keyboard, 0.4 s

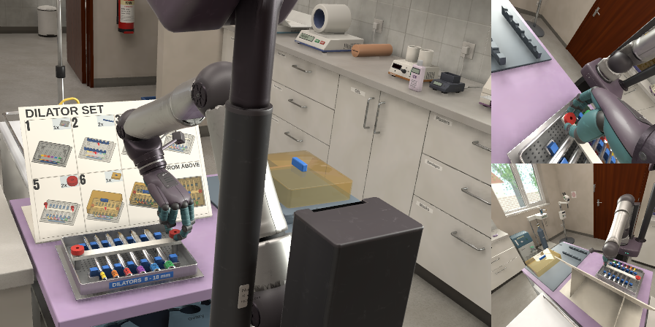R -100 620 1157, 0 100 0, 77 0 -64, 18, tips 15 30 124, 23 64 125, 6 63 125, -10 43 56, -22 42 51. Base. Camera 679, 3 36 93, 100 -8 0

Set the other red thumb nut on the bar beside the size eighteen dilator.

> r2 q29 z6 thumb 0 -14 3 index 1 11 2 middle -1 8 1
